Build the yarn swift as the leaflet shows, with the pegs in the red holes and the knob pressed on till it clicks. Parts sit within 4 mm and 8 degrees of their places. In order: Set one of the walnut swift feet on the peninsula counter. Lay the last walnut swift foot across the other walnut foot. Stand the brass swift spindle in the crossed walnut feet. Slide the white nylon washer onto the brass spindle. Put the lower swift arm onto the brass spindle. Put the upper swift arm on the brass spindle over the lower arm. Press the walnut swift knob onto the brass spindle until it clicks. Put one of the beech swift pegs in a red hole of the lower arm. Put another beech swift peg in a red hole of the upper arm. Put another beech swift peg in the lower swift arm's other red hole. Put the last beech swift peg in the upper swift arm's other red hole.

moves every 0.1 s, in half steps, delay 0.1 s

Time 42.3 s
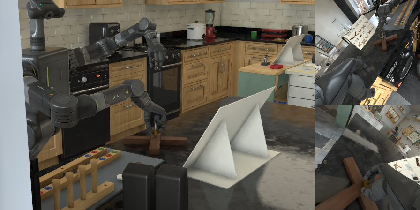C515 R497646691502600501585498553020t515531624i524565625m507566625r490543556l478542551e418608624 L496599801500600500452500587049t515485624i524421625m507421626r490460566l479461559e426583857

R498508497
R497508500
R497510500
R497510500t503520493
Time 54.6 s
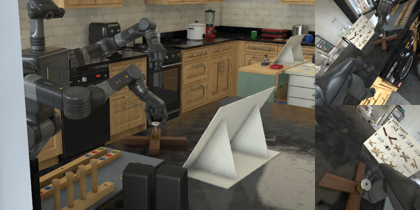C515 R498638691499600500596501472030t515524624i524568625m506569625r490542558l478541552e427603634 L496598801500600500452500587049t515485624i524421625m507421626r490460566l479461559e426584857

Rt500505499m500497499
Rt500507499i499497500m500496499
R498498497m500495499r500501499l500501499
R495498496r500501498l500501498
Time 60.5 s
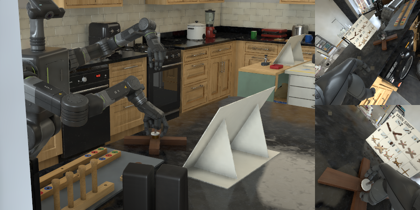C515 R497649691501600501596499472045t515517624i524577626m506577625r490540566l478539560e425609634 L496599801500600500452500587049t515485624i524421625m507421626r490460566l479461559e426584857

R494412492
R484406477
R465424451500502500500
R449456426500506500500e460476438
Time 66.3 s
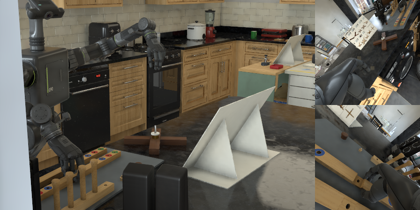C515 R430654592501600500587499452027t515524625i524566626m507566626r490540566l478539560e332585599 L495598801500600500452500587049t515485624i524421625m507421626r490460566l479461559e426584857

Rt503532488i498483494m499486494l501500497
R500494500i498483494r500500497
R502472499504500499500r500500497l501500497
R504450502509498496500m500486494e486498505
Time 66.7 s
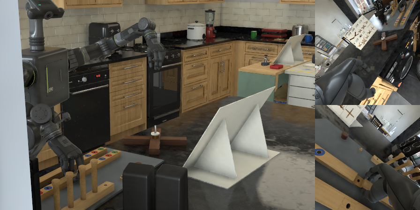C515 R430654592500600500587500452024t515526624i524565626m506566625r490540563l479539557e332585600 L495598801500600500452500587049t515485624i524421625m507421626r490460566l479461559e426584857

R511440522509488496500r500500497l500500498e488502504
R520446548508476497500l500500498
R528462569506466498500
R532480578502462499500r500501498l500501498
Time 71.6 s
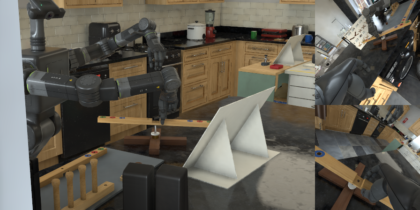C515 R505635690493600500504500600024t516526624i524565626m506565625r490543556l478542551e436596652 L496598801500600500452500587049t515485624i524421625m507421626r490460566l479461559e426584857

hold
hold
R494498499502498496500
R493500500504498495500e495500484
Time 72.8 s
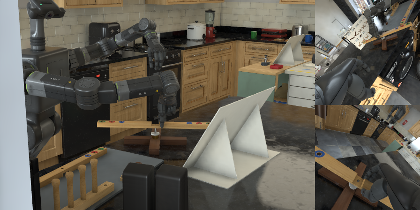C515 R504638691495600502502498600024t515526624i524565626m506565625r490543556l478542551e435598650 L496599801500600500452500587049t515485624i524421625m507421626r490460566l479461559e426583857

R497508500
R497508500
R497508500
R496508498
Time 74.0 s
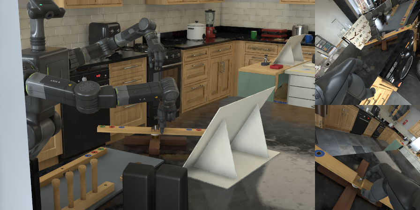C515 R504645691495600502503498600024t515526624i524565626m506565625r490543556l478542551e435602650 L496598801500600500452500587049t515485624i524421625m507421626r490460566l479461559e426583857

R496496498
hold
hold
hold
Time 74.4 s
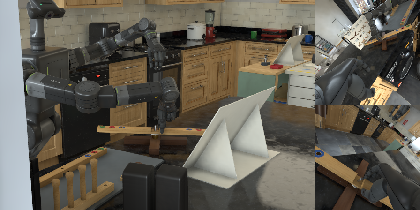C515 R504645691495600502502498600024t515526624i524565626m506565625r490543556l478542551e435601650 L496599801500600500452500587049t515485624i524421625m507421626r490460566l479461559e426583857

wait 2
Rt502519494i499490497m500492497
Rt500503500i500498500m500498500
Rt500499500i500501500m500501500
Rt500499500i500501500m500501500
R496500498t500499500i500502500m500502500
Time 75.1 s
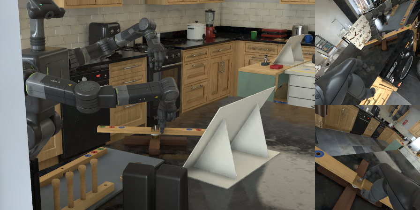C515 R504645691495600502502498600027t515524625i524566626m506566626r490543556l478542551e435601650 L496598801500600500452500587049t515485624i524421625m507421626r490460566l479461559e426583857

Rt500498500i500502500m500502500
Rt500494500i499507500m500508500r500499502l500499502
Rt500495500m500506500r500497504l500499503
Rt500497500r500498506l501498506
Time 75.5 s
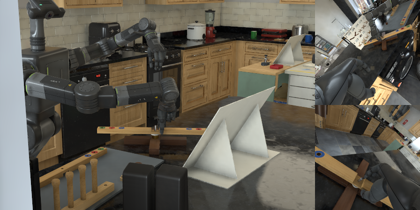C515 R504645691494600502502498600033t515522625i524570626m506570626r490543556l478542551e435602650 L496598801500600500452500587049t515485624i524421625m507421626r490460566l479461559e426583857

Rr500499504l500499504
Rt500501500
Rr500500502l500500502
hold
Rr500500502
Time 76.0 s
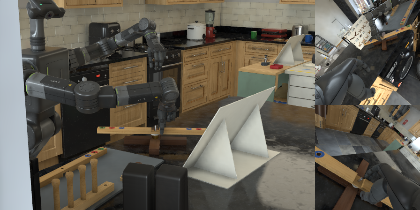C515 R504645691494600502502498600040t515519625i523574626m506574626r490541563l478540557e435602650 L496598801500600500452500587049t515485624i524421625m507421626r490460566l479461559e426583857

Rr500500502l501500501
R497496500t500499500m500501500r500500502
R496476498i500501500l500500501
R495450496r500500501
R485428486500506500500l500499501
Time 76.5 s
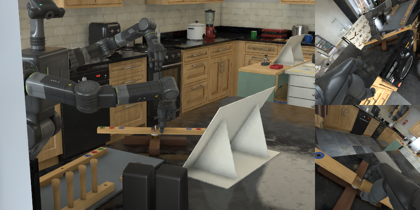C515 R504642691494600502502498600041t515519625i523575626m506575626r490541565l478540559e435601650 L496599801500600500452500587049t515485624i524421625m507421626r490460566l479461559e426583857

R474424474500512500500
R461442457500524500500
R451468446500534500500
R441490439500540500500e430518393
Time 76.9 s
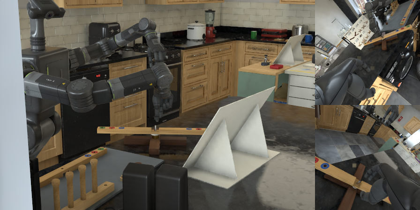C515 R499629685495600502514499599041t515519625i523575626m506575626r490540566l478539560e431598640 L496599801500600500452500587049t515485624i524421625m507421626r490460566l479461559e426583857

R437500437500540500500e422514399
R436504435500542500500
R434506437500542500500
R434504437500540500500
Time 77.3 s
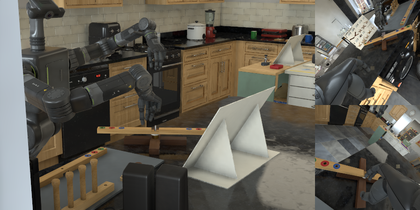C515 R486630672496600503543499590041t515519625i523575626m506575626r490540566l478539560e415601619 L496598801500600500452500588049t515485624i524421625m507421626r490460566l479461559e426583857

R435504434498540501500
R436504433498540501500
R436504433500540500500
R436506435500540500500
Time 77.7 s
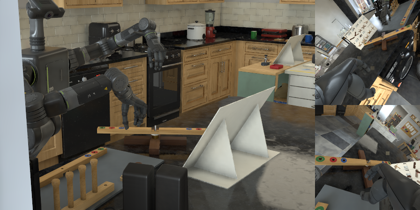C515 R473631659497600503566500575041t515519625i523575626m506575626r490540566l478539560e397602605 L496598801500600500452500587049t515485624i524421625m507421626r490460566l479461559e426583857

R435504434498542501500
R435504434498542501500e403478469
R437504434500540500500e397474474
R437506434499540498500
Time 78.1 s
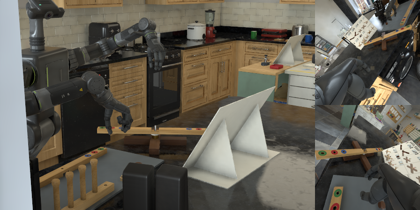C515 R460632646498600503586500552041t515519625i523575626m506575626r490540566l478539560e376600597 L496598801500600500452500587049t515485624i524421625m507421626r490460566l479461559e426583857

R437506434498540501500
R437506434498540501500
R437504434498542501500
R439506436498542501500
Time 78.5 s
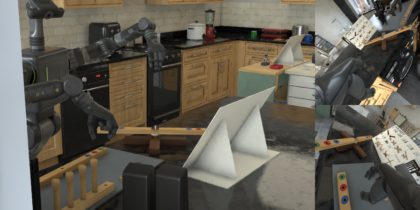C515 R447634633499600502597500525041t515519625i523575626m506575626r490540566l478539560e356594595 L495598801500600500452500588049t515485624i524421625m507421626r490460566l479461559e426583857

R439506436500540500500
R439506436500540500500
R437504434497542500500
R437506434497542500500
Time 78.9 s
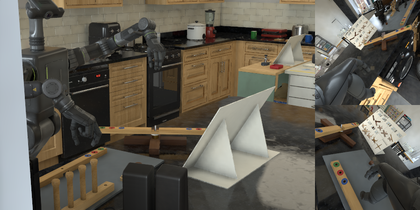C515 R435635620500600502600500496041t515519625i523575626m506575626r490540566l478539560e337587598 L495598801500600500452500587049t515485624i524421625m507421626r490460566l479461559e426583857

R437506434498540501500
R437506434498540501500e436474531
R440506435498540501500
R449512443500536500500
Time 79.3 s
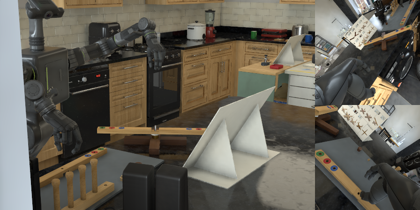C515 R421636606500600501595500467041t515519625i523575626m506575626r490540566l478539560e322580604 L495598801500600500452500587049t515485624i524421625m507421626r490460566l479461559e426583857

R460522455498530501500
R476530473498518501500
R491532487
R499522496500502500500
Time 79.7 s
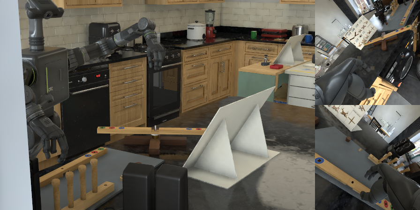C515 R414641599500600500587500451041t515519625i523575626m506575626r490540566l478539560e315577608 L495598801500600500452500587049t515485624i524421625m507421626r490460566l479461559e426583857

hold
hold
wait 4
R504500499
R507502500
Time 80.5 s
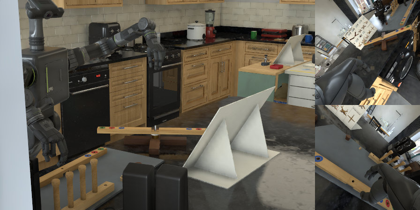C515 R414643598500600500587500451041t515519625i523575626m506575626r490540566l478539560e315577608 L495598801500600500452500587049t515485624i524421625m507421626r490460566l479461559e426583857

hold
hold
hold
R503514500
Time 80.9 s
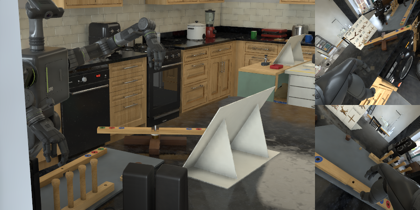C515 R415643599500600500587500451041t515519625i523575626m506575626r490540566l478539560e316577608 L495598801500600500452500587049t515485624i524421625m507421626r490460566l479461559e426583857

R504532499
R504542499
R502540499
R500536500
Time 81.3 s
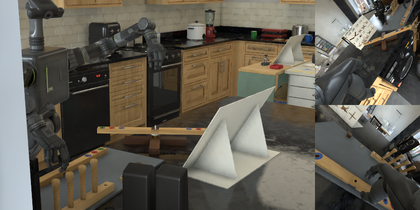C515 R415649599500600500587500451041t515519625i523575626m506575626r490540566l478539560e318578607 L495598801500600500452500587049t515485624i524421625m507421626r490460566l479461559e426583857

R500528500
R502514499
hold
hold
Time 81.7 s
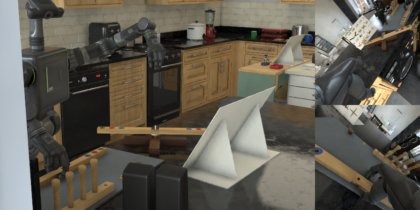C515 R415654598500600500587500451041t515519625i523575626m506575626r490540566l478539560e319579606 L495598801500600500452500587049t515485624i524421625m507421626r490460566l479461559e426583857

hold
Rt500506500i500493500m500494500
hold
Ri500493500m500494500
Rt500505500i500493500m500494500
Rt500502500i500493500m500494500
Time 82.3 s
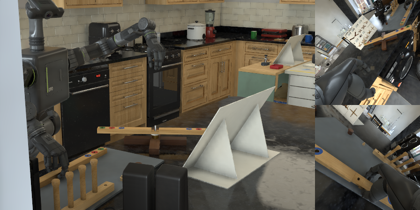C515 R415654598500600500587500451029t515524625i523568626m506569626r490540566l478539560e319579606 L495598801500600500452500587049t515485624i524421625m507421626r490460566l479461559e426583857

Rt500500499i500498499m500494499
Rt501512497i499493498m500495498r500500499l500500499
Rt502525493i499489496m499491496r500500497l501500497
Rt504535488i498484495m499488494
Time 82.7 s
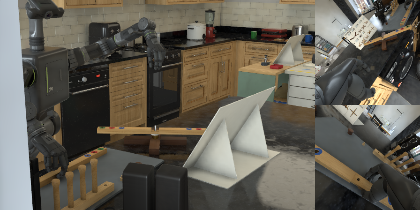C515 R415654598500600500587500451026t515524624i524565626m506565626r490540565l478539559e319579606 L495598801500600500452500587049t515485624i524421625m507421626r490460566l479461559e426583857

Rt504533488m499487494r500500497l501501497
R502486499502500499500i497483495m500486494r500500497l501501497
R502460499505500496500i497483494
R510434507509498496500r500500497l500500498
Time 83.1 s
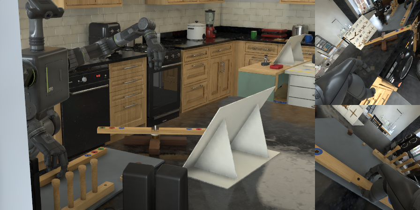C515 R415653598501600501587500451024t515526624i523565626m506565625r490540561l479540555e319578606 L495598801500600500452500587049t515485624i524421625m507421626r490460566l479461559e426583857

R524416522511496495500e494504505
R545422544511494495500t503532488i498482494r500501497l500500498
R564448565508490497500
R579474578503486500500
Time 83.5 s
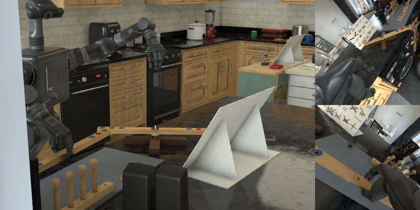C515 R421638605505600508589500453024t515526624i523565626m507565625r490541558l479540553e318579606 L495598801500600500452500587049t515485624i524421625m507421626r490460566l479461559e426583857

R583488581500486500500r499501498l500501499
R584490582500486500500
R582490582502486499500
R580490583502486499500
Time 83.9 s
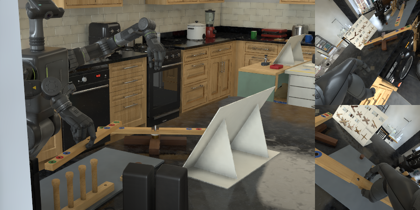C515 R437635621503600508593500463024t514526624i523565626m507565625r490542556l479541552e336587598 L495598801500600500452500587049t515485624i524421625m507421626r490460566l479461559e426583857

R581490584502486499500r500501499l500501499
R580490583500486500500e626538500
R580490583500486500500e626528510
R580490583500488500500
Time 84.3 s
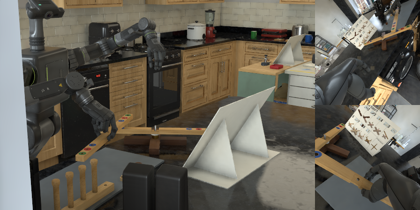C515 R454633638502600509596500472024t514526624i523565626m507565625r490543556l478542551e361597595 L495598801500600500452500587049t515485624i524421625m507421626r490460566l479461559e426583857

R579490581500488497500
R578488584500486497500
R577490582500486500500
R576490581500486500500
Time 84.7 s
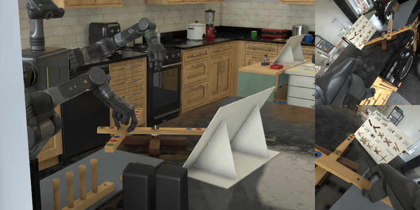C515 R471632655502600509598500481024t514526624i523565626m507565625r490543556l478542551e386601601 L496598801500600500452500587049t515485624i524421625m507421626r490460566l479461559e426584857

R579488581502486499500e598498557
R579490581500488497500e591494560
R576488581500488497500
R567500572502488499500
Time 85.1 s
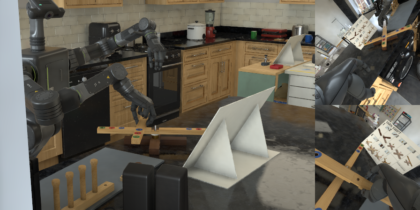C515 R487630672501600509600500490024t514526624i523565626m507565625r490543556l478542551e407602612 L496598801500600500452500587049t515485624i524421625m507421626r490460566l479461559e426583857

R554516557502490499500
R532532534500494497500
R512534513
R500526500
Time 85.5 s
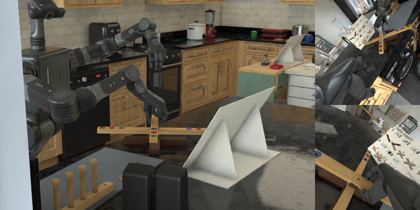C515 R498635683500600509600500497024t514526624i523565626m507565625r490543556l478542551e418603622 L496599801500600500452500587049t515485624i524421625m507421626r490460566l479461559e426583857

R496510495502500499500
hold
Rt505532488
R497498500
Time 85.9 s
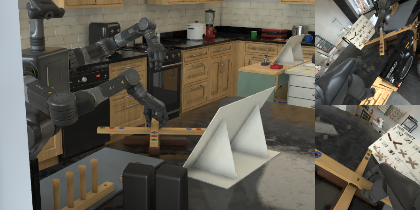C515 R498637682501600510600500497024t514526624i523565626m507565625r490543556l478542551e418605622 L496598801500600500452500588049t515485624i524421625m507421626r490460566l479461559e426583857

hold
hold
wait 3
R496496498
R493494497
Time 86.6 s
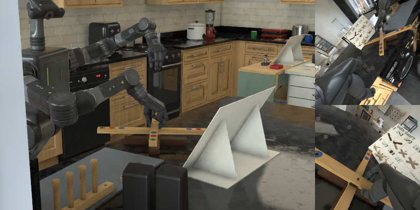C515 R498637682501600510600500497024t515526624i523565626m507565625r490543556l478542551e418605622 L496598801500600500452500587049t515485624i524421625m507421626r490460566l479461559e426583857

hold
hold
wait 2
R497498500499498498500
R497500500499498496500
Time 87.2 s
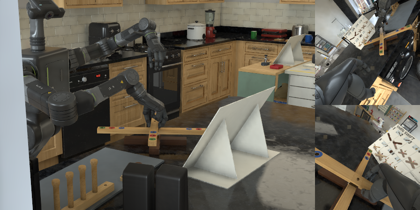C515 R497637682501600510600500497024t515526624i523565626m507565625r490543556l478542551e417605622 L496598801500600500452500587049t515485624i524421625m507421626r490460566l479461559e426583857

R497504500
R499506498
R499508498
R497508500500500500500
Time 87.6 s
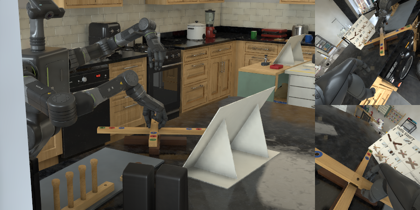C515 R497638682502600509600498498024t515526624i523565626m507565625r490543556l478542551e417606622 L496598801500600500452500587049t515485624i524421625m507421626r490460566l479461559e426583857

R497508500
R497510500
R496510498
R496510498
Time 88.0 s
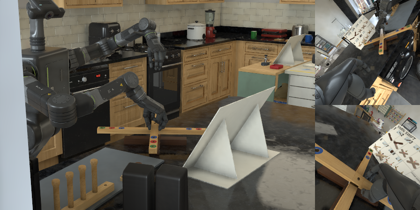C515 R497640682502600509600498497024t515526624i523565626m507565625r490543556l478542551e417607622 L496598801500600500452500587049t515485624i524421625m507421626r490460566l479461559e426583857

R496508498
R497508500
R497508500
R497508500
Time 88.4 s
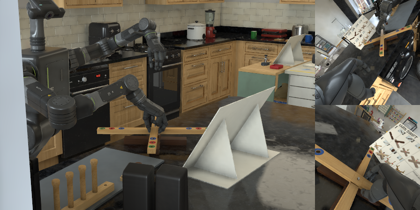C515 R497643682502600509600498497024t516526624i523565626m507565625r490543556l478542551e416609622 L496599801500600500452500588049t515485624i524421625m507421626r490460566l479461559e426583857

R496508498
R496506498
hold
Rt502532488i498482494
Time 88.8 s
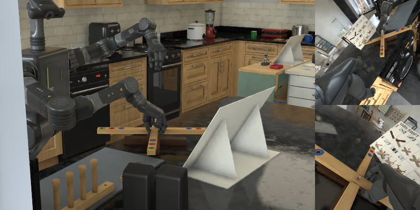C515 R497645682502600509600498497024t516526624i523565626m507565625r490543556l478542551e416610622 L496599801500600500452500587049t515485624i524421625m507421626r490460566l479461559e426583857

hold
R497500500
Rt502530489i498483494
Rt501515496i499492498m499493498
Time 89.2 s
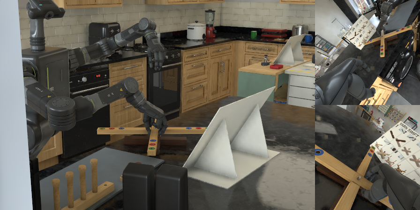C515 R497645682502600509600498497024t516526624i524565626m507565625r490543556l478542551e416610622 L496598801500600500452500587049t515485624i524421625m507421626r490460566l479461559e426583857

Rt501500500i499500500m500499500
Rt500499500i500501500m500501500
Rt500498500i500501500m500501500
Rt500498500i500502500m500502500
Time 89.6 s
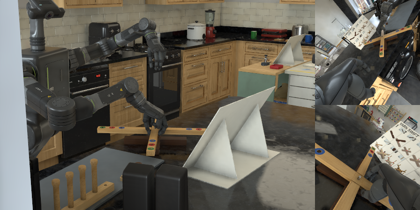C515 R497645682502600509600498497027t516524625i524567626m507566626r490543556l478542551e416610622 L496598801500600500452500587049t515485624i524421625m507421626r490460566l479461559e426583857

Rt500497500i500503500m500503500
Rt499494500i500509499m500508500r500498503l500499501
Rt499496500i500506499m500506500r500498506l501498505
Ri500503499r500499505l500498504
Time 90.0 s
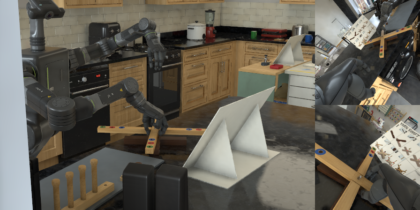C515 R497645682502600509600498498035t516521625i524571626m507570626r490542556l478542551e416610622 L496599801500600500452500587049t515485624i524421625m507421626r490460566l479461559e426583857

Rt500501500r500500503l501499506
Rt500501500r500500502
Rr500500502l501500504
Rr500500502l500500502
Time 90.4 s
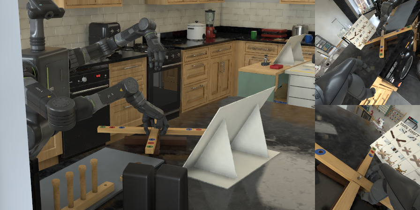C515 R497645682502600509600498498040t515519625i524574625m507574626r490541562l479539557e416610622 L496598801500600500452500587049t515485624i524421625m507421626r490460566l479461559e426583857

Rr500500502
Rr500500502
R496492498t500498499i500502500m500502499r500500502
R498468497t500498499e502480496
R496446488t500498500e501468492
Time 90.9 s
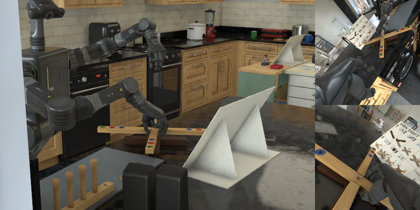C515 R497644682502600509600498497041t515519624i524575625m507575625r490541565l478539559e416610622 L496599801500600500452500587049t515485624i524421625m507421626r490460566l479461559e426583857

R489444454497502500500e483468473
R480460418496502501500e465474459
R476478392496504501500
R474490386497504502500
